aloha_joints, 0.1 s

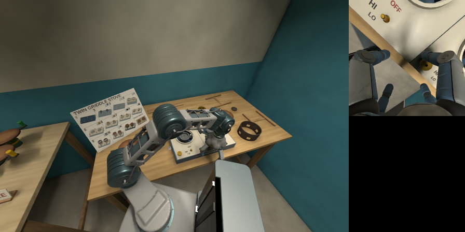R joints 30 114 41 76 0 63 5, -173 -356 73, 0 1 -100, -86 -51 -1, 110, tips 0 -65 157, 59 0 158, 0 64 158, -65 0 157. Torso joints 596. Base. Head -77 42. Camera -39 83 724, 16 -72 -67, -97 -22 0
[0.522, 1.991, 0.712, 1.334, 0.008, 1.106, 0.082, 0.68, 0.000, -0.065, 0.157, 0.059, 0.000, 0.158, 0.000, 0.064, 0.158, -0.065, 0.000, 0.157, 0.596, 0.000, 0.000, 0.000, -1.344, 0.739]

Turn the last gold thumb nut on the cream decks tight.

[0.546, 1.973, 0.727, 1.308, 0.010, 1.105, 0.091, 0.69, 0.000, -0.065, 0.158, 0.067, 0.000, 0.158, 0.000, 0.064, 0.158, -0.064, 0.000, 0.157, 0.596, 0.000, 0.000, 0.000, -1.344, 0.739]
